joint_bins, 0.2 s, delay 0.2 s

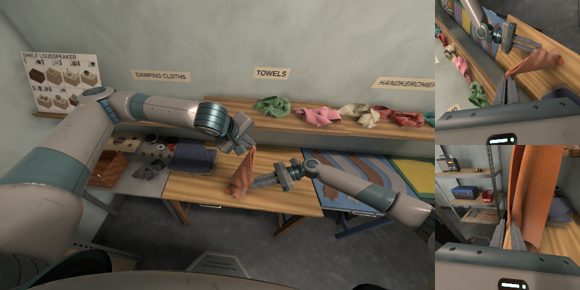R joints 41 53 -70 100 128 -50 -78, 473 -125 985, -14 89 -43, 98 7 -17, 16. L joints 84 24 -86 130 52 -70 -32, 526 -85 1200, 41 -53 -74, -46 59 -67, 3. Torso joints 890. Base. Camera 135 6 1614, 67 7 -74, 10 -100 0

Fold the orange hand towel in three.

128 128 128 128 128 128 128 1 128 128 128 128 128 128 128 0 128 128 128 128
